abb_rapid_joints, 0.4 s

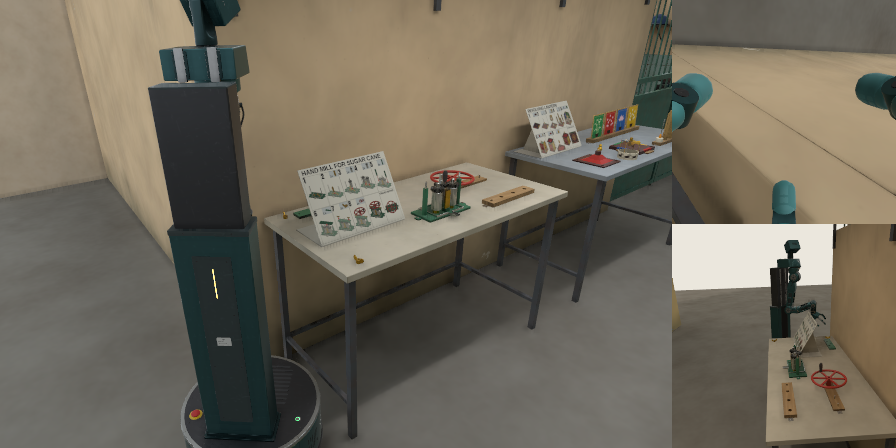R joints -18 -17 129 19 -113 -2, 316 163 72, 48 50 -72, 76 18 63, 102, tips 0 -59 153, 51 30 153, -51 30 152. Torso joints 718. Base. Camera -1308 -468 797, 91 8 -41, 8 -100 -3
MoveAbsJ [-18.3,-17.1,129.2,18.7,-112.8,-2.2], vmax, fine, tool0;
g_MoveTo 102.0;
Set_thumb [0.0,-59.2,152.6];
Set_index [51.3,29.6,152.7];
Set_middle [-51.5,29.7,152.4];
Set_torso [718.2];
Set_base [0.0,0.0,0.0];

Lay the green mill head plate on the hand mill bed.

MoveAbsJ [-6.5,-11.4,127.0,-6.0,-110.5,-36.1], vmax, fine, tool0;
g_MoveTo 102.4;
Set_thumb [0.0,-59.4,152.6];
Set_index [50.9,29.1,152.7];
Set_middle [-50.8,29.1,152.3];
Set_base [-0.1,0.0,0.0];
